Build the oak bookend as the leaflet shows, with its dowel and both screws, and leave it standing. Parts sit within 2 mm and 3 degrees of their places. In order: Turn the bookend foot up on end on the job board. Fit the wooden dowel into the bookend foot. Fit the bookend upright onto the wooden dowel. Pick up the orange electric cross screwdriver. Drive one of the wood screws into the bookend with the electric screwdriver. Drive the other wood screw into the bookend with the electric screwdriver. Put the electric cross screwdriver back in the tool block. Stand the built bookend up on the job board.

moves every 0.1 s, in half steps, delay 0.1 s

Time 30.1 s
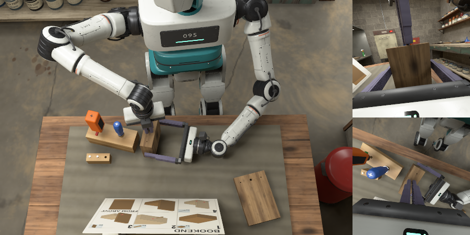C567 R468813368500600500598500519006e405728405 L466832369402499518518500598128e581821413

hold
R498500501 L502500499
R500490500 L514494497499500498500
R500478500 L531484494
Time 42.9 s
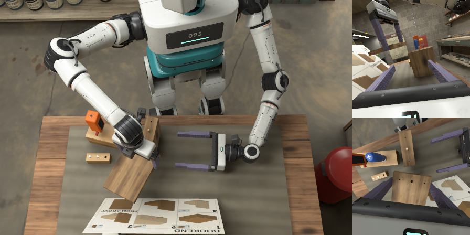C567 R463804340500600500591500458120e412728395 L493821354400500507507518598104e589815418

R505484507498436501500 L492438523415508508500
R506484509498436501500e492510497 L492434524411508509500e505492496
R506484509500436500500 L491432527410508512500e504490494
R505486507500436500500 L492432524411508514500
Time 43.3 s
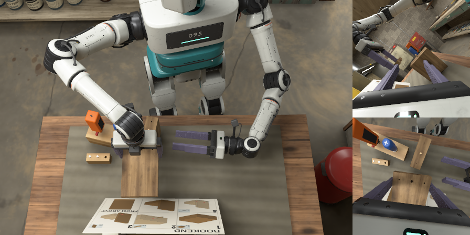C567 R464801342500600500600500506120e411729395 L491807359401500513509574566085e590815418

R507486506500436500500 L492438523415508514500
R506486509500436500500 L493444520423508513500
R505484507497436499500 L494458517444506511500
R505484507497436499500 L496472512464504508500
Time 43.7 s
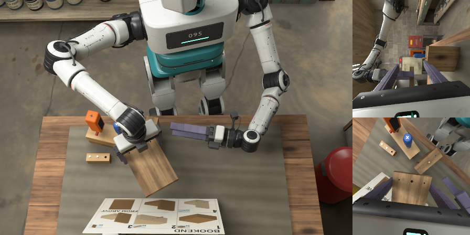C567 R465799343500600501584500553120e410730394 L490794363402500518502599511085e589813417

R506484509500436500500e497508497 L498486505483502505500
R507486508500436500500e498510494
R506486509500436500500e497508497
R506486515499440498500 L501500502
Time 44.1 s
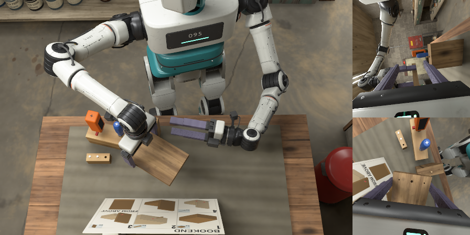C567 R466796345500600500548500587120e409732394 L489792364402500519500600499085e588813416

R510488537499454498500
R515492561499472498500
R517494575500488500500
R515498576
